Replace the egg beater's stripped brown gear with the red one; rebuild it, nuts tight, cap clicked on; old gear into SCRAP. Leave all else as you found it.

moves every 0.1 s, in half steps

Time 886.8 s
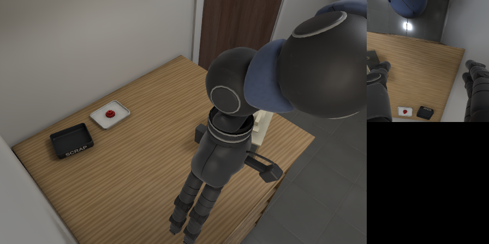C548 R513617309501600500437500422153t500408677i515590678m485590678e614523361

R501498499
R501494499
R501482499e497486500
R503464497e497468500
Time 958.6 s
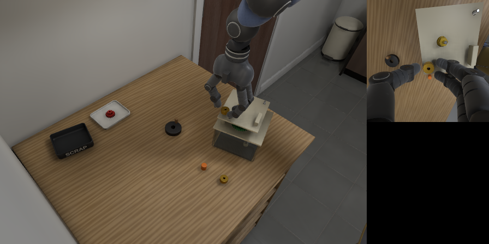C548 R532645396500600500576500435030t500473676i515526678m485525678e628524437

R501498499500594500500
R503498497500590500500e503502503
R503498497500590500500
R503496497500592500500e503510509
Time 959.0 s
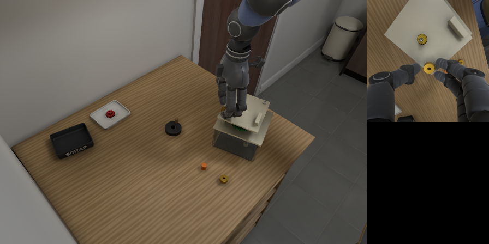C548 R532645396500600500524500403030t500473676i515526678m485525678e628526438

R503498497500592500500
R502498496499592501500e504518513
R503498497499592501500
R503496497500592500500
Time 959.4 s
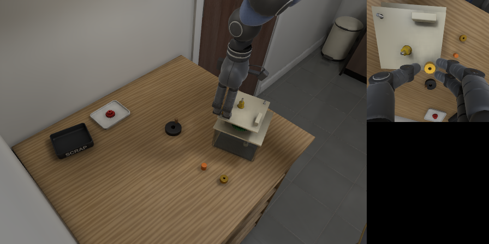C548 R533645396500600500448500415030t500473676i515526678m485525678e629529440

R503498494499594499500e498518513
R502500493499594499500
R500498494500594500500e500518511
R500500494500592500500
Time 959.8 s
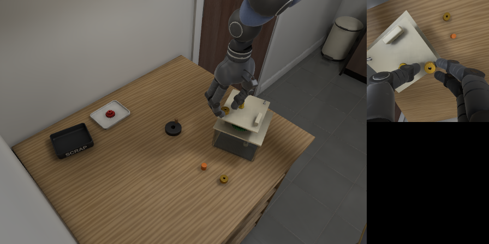C548 R533645395500600500408500461030t500473676i515526678m485525678e628532442

R500502494500594500500e500520511
R500502494500594500500
R500500494500584500500e498516510
R502500496500550500500
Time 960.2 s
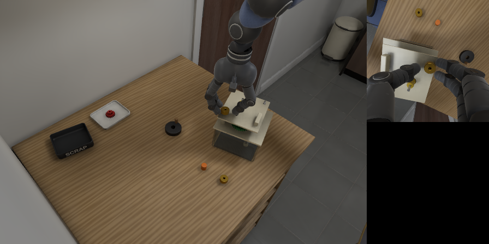C548 R533646395500600500405500533030t500473676i515526678m485525678e627536444

hold
R500498497
R500496497500500500500
hold
R500498497t500504500i500494500m500495500
R499498496500498500500e503494497
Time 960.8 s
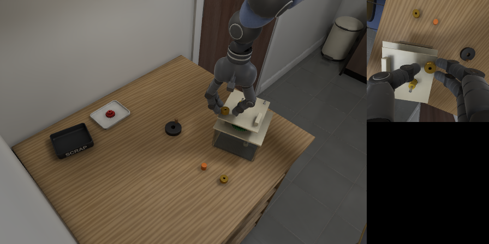C548 R533646395500600500406500535029t500474676i515525678m485525678e627536444

R500498494500496500500t500504500m500495500e506482492
R500498494501492501500t500504500i500494500m500495500e506480489
R500496497501490501500t500504501i500499500m500499500e506482492
R500498497500484500500t500504501
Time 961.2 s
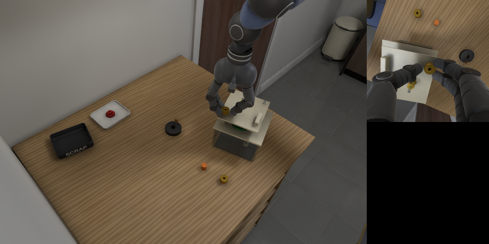C548 R533646395500600500405500530019t500479676i515520679m485520678e628531442

R500498497500472500500t500505500
R501498499500446500500t500501499i500498499m500499499e504494496
R501496499500420500500t500504498i500495499m500496499
R500496497500408500500t500507497i500493498m500493498e502490493
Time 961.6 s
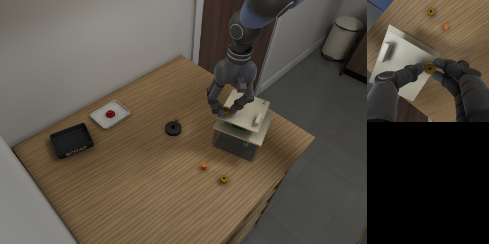C548 R533646395500600499400500491017t500481677i515520679m485521678e628529440

R499498499501408499500t500509497i500491497m500491498
R500496500503408500500e500486492
R501496499500410500500m500493498
R500496497500412500500e501506504
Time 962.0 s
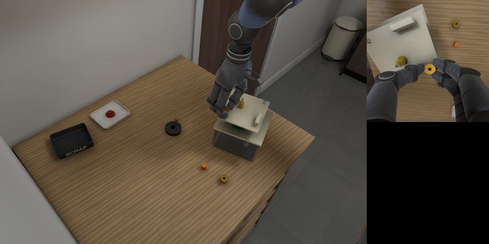C548 R533646395500600500424500436015t500482676i515519678m485519678e628526438

R499498499500412500500i500493498
R500498497501410499500e497494494
R500496497503406500500
R499498496501404501500e500484489
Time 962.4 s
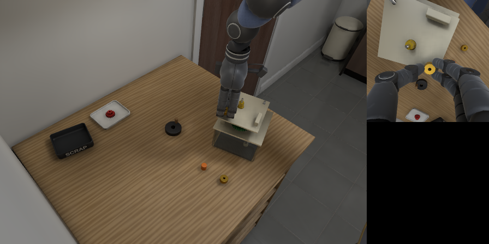C548 R532646396500600500490500400015t500482677i515518678m485519678e628525437

R499498496500404500500
R502496496501404499500
R500498494501402499500e496486487
R500498494500402500500
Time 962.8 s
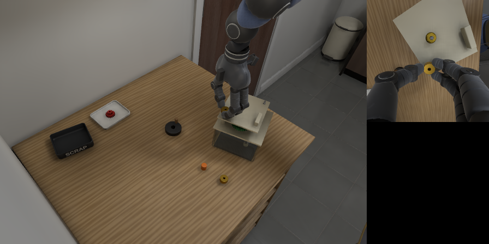C548 R531646396501600500559500419015t500481677i515518678m485518678e627521434

R500498494500402500500e499484487
R502498493501402501500
R502498493503404500500e498482486
R502498493501404499500
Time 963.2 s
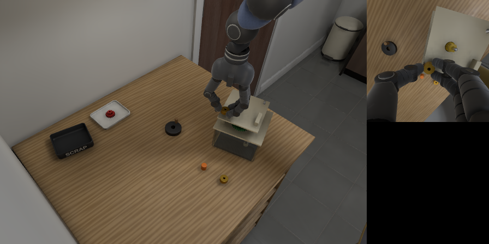C548 R531646395500600500598500480015t500481677i515517678m485518678e627517431

R502498493500404500500e500484486
R503498494500404500500
R503498494501402499500
R503498494501402499500e499484484
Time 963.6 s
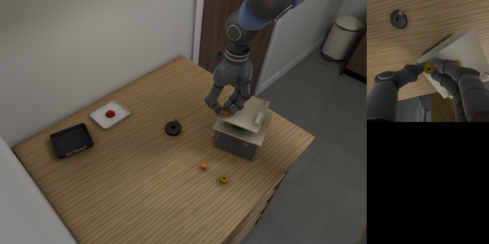C548 R531646395500600500586500551015t500481677i515518678m485518678e627513427

R504498493500402500500
R506498495500402500500e503484486
R504498496500404500500e501482483
R506498495500404500500
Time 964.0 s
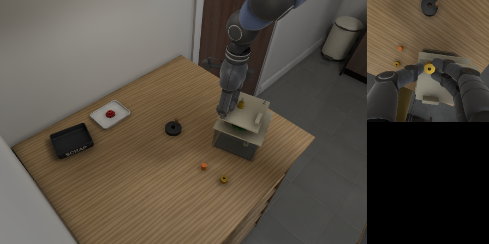C548 R532646394500600500529500596014t500481677i515518678m485518678e627508423

R504498496500404500500
R504498496500404500500e499484482
R504498496501432501500
R502498496501470501500
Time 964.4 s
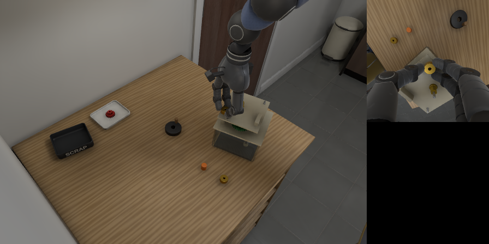C548 R532646394499600500466500594014t500482677i515519678m485518678e628504419

hold
hold
R502498496500506497500t500506498i500494498m500496499e497514514
R502498496501510499500t500503499i500497499m500498499e498522524
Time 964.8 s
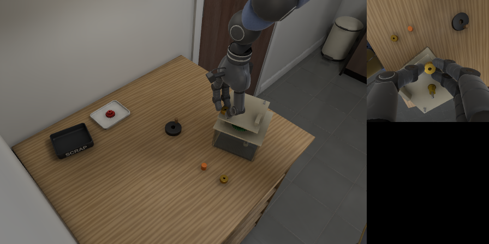C548 R532646394500600500464500593015t500482677i515519678m485519678e628505420

R500500497500516500500t500499500i500501500m500500499e500532535
R500498497500526500500t500498500i500502500m500501500e503546547
R500496497500552500500t500497500i500503500m500503500e501552548
R499496499500580500500t500496500i500504500m500504500
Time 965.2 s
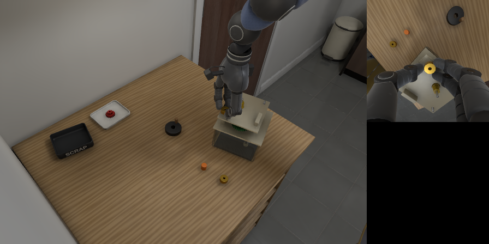C548 R532646394499600500479500598018t500480677i515521679m485520678e628513428

R497494497500594500500t500493500i500506500m500505500
R496492496500594500500t500494500i500504500e498518516
R497494497500596500500e498514513
R499496499500598500500t500499500
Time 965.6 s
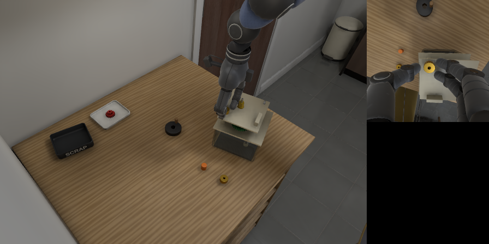C548 R532645394500600500555500583030t500473677i515526679m485525678e628517431

R500498500500596500500
R500498500500596500500e499520517
R499498499499596501500i500499500
R499496499500598500500e498520516
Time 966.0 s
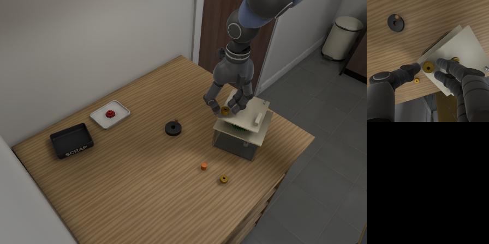C548 R532645395500600500594500534031t500473677i515526679m485525678e628522435

R500496500500598500500
R500498500500596500500e500518514
R500498500500594500500
R501498499500590500500e501510507
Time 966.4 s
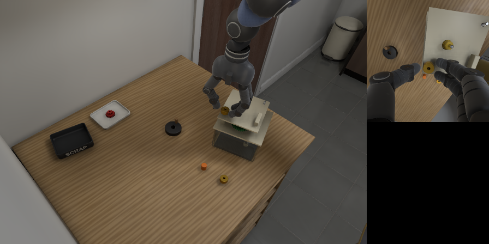C548 R531645395500600500589500453030t500473677i515525679m485525678e627525437

R503498497500592500500e504502502
R503496497500594500500
R503498497500596500500e502516514
R501500499499594501500
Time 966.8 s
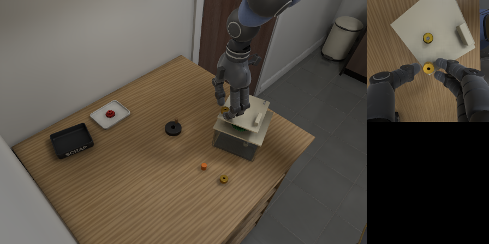C548 R532645395500600500536500407030t500473677i515525679m485525678e628527438

R501498499497592500500e502518514
R504498499499594499500
R504496496500594500500
R503498494500592500500e502518511
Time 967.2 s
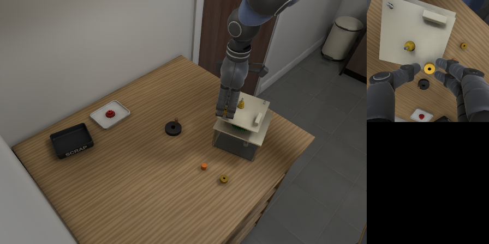C548 R532645396500600500466500406030t500473677i515525679m485525678e628531441

R502498496500592500500
R500496494500594500500e501516510
R503498494500592500500
R503500494500594500500e497520511
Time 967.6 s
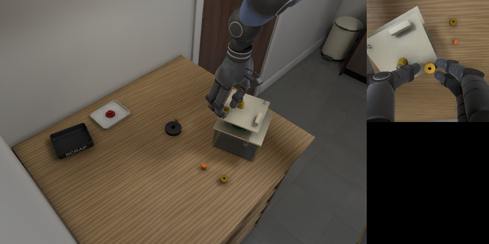C548 R533645395500600500414500450030t500473677i515525679m485525678e628533443

R500502494500594500500
R500502494499592501500e500518511
R500502494499592501500
R500500494500576500500
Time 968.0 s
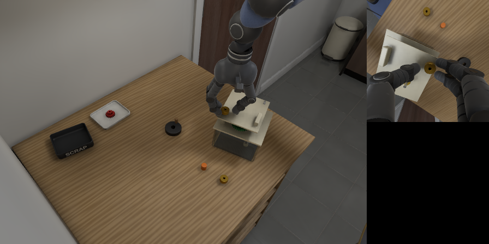C548 R533646395500600500402500518030t500473677i515525679m485525678e627537445

R500500497500540500500
hold
hold
R500496494500498500500t500504500i500495500m500497500e506488495
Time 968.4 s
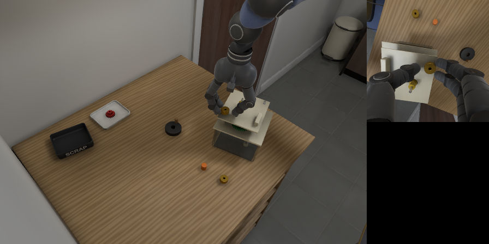C548 R533646395500600500406500535030t500473677i515525679m485525678e627538446

R500498494500496500500t500506500i500494500m500495500e505480487
R502496496500492500500i500494500e503480489
R500498497500490500500t500506500i500494500m500495500e503484492
R500498497500484500500t500506500i500493500m500500499e503490494
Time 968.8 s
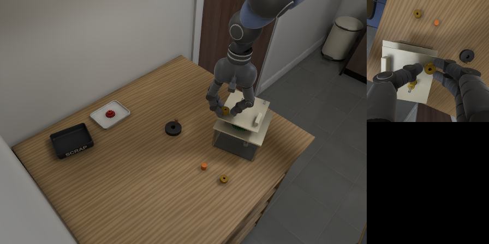C548 R533646394500600500405500530019t500479677i515520679m485521678e628533443

R500498497500474500500t500506500i500499499m500501500
R501498499500448500500t500502499i500497498m500498499
R501498499500422500500t500504498i500495498m500494499e503490494
R500498500503410500500t500506497i500492497m500492498
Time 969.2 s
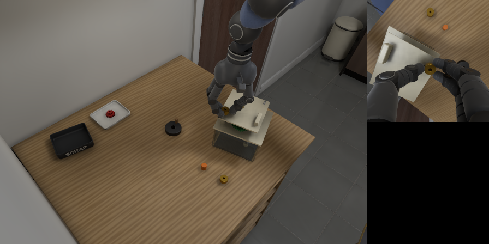C548 R533647395500600499400500501017t500481677i515519679m485522678e628531441

R499496499503408500500t500507497i500492497m500492498
R499496499500406500500t500508497i500492497e502488493
R500496500500406500500m500493498
R499496499500408500500t500509496i500493498e502488490
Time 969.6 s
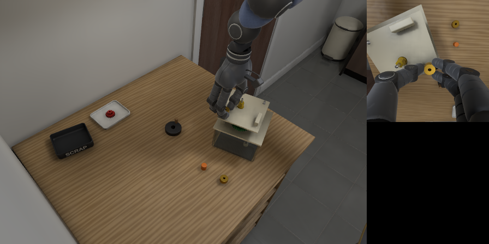C548 R533646395500600499429500430015t500481677i515517678m485520678e628528439

R499496499501408499500
R500496497503412500500e497504503
R499498496501414501500
R497498497500410500500e499494496
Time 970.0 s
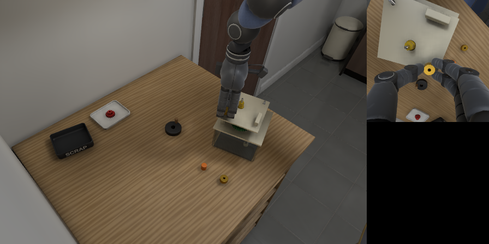C548 R532647396500600500489500401015t500481676i515517678m485519678e628527439

R499496496501406499500
R497496494501404499500e498486489
R497496494500402500500
R500496494501404501500e502486490
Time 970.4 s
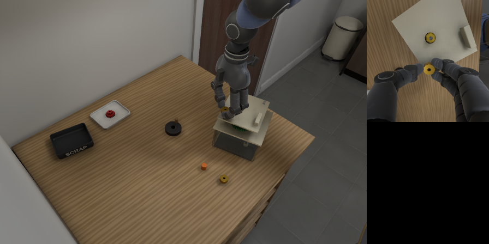C548 R532646395501600500558499418015t500480676i515516678m485519678e627523435

R500498494501404501500
R499498493500402500500e499484487
R499498493500404500500
R500496492501404501500
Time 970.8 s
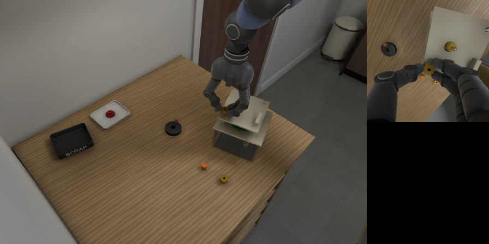C548 R531646395500600500597500478015t500480676i515516678m485518678e627519432

R503498492501402501500e500484486
R503498492501402499500e498480483
R503496492501402499500e499484484
R503498492500402500500e503486489
